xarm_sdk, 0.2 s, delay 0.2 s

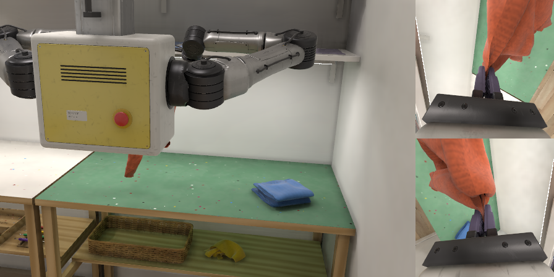R 464 -109 1241, 62 26 -74, 77 0 64, 4. L 465 111 1242, 62 -26 -74, -76 0 -64, 4. Base. Camera -984 -388 1456, 95 13 -29, 14 -99 3
right.set_servo_cartesian([464.1, -109.3, 1241.2, 139.1, -11.5, 99.6])
right.set_gripper_position(40)
left.set_servo_cartesian([464.7, 110.8, 1241.8, -138.9, -11.4, -99.8])
left.set_gripper_position(39)
base.move(0.0, 0.0, 0.0)

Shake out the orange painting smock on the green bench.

right.set_servo_cartesian([469.1, -116.2, 1219.9, 139.0, -11.5, 99.7])
right.set_gripper_position(50)
left.set_servo_cartesian([469.6, 128.8, 1219.7, -138.9, -11.4, -100.0])
left.set_gripper_position(0)
base.move(0.0, 0.2, 0.0)
